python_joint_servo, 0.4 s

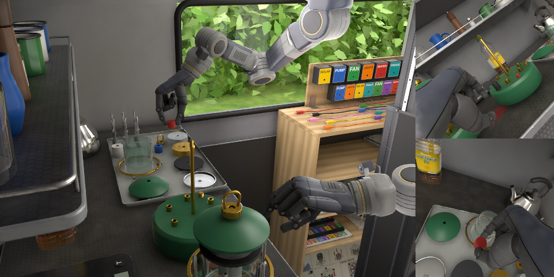R joints 82 55 -77 111 43 -76 50, 485 -336 154, 12 24 -96, 89 -45 0, 8, tips 15 30 124, 15 61 125, 7 45 63, -10 42 56, -22 42 51. L joints 85 49 -126 110 -39 -9 80, 460 88 87, 53 -37 -76, -62 44 -64, 16, tips 15 -25 124, 15 -69 126, 6 -44 74, -10 -40 66, -21 -39 60. Torso joints 642. Base. Camera 858 524 503, -45 -80 -40, -87 50 0
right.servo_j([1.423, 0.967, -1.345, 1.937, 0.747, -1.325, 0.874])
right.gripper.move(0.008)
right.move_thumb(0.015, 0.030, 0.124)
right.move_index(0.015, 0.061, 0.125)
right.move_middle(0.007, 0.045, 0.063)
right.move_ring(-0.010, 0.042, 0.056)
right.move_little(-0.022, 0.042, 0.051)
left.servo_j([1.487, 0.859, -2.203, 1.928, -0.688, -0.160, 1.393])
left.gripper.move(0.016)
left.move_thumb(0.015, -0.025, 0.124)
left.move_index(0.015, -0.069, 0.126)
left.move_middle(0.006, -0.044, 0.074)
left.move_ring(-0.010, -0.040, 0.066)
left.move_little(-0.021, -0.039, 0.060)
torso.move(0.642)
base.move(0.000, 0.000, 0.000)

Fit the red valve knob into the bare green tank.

right.servo_j([1.178, 0.959, -1.386, 1.989, 0.682, -1.356, 0.976])
right.gripper.move(0.000)
right.move_thumb(0.016, 0.044, 0.120)
right.move_index(0.017, 0.048, 0.121)
right.move_ring(-0.011, 0.043, 0.056)
right.move_little(-0.021, 0.041, 0.051)
left.servo_j([1.491, 0.856, -2.205, 1.926, -0.691, -0.156, 1.392])
left.gripper.move(0.017)
left.move_little(-0.021, -0.039, 0.059)
torso.move(0.643)
